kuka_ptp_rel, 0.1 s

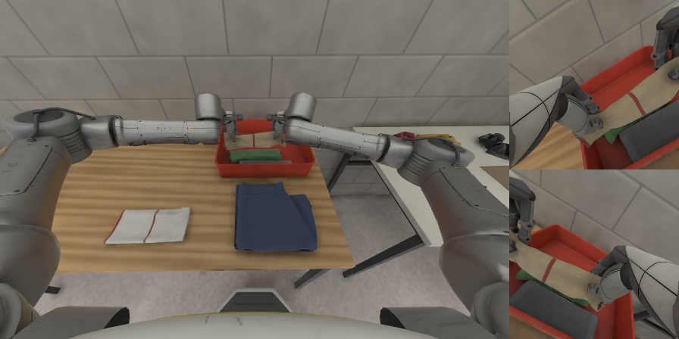R joints 63 44 -64 107 38 -72 78, 714 -87 192, 6 14 -99, 100 3 6, 0, tips 18 48 131, 26 63 136, 5 63 136, -11 56 132. L joints 74 49 -80 108 41 -63 89, 716 88 192, 6 -14 -99, -100 2 -7, 1, tips 16 -35 135, 25 -52 135, 9 -53 136, -11 -51 132. Torso joints 746. Base. Head 0 49. Camera 135 0 641, 66 0 -75, 0 -100 0

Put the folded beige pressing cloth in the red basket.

R: PTP_REL {A1 0.38, A2 -0.73, A3 0.07, A4 -2.62, A5 0.08, A6 1.23, A7 -1.10}
L: PTP_REL {A1 0.18, A2 -1.19, A3 0.11, A4 -2.84, A5 0.26, A6 1.13, A7 -1.23}
L: GRIP(0.0)
